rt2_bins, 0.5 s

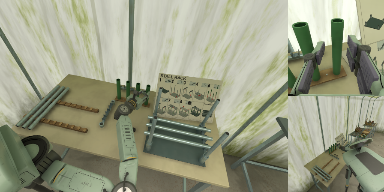R 842 -1 155, 96 21 -21, 22 -98 0, 43. Base. Camera 313 -408 781, 57 44 -70, 67 -74 9

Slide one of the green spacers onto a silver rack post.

0 159 134 121 128 128 128 164 128 128 128
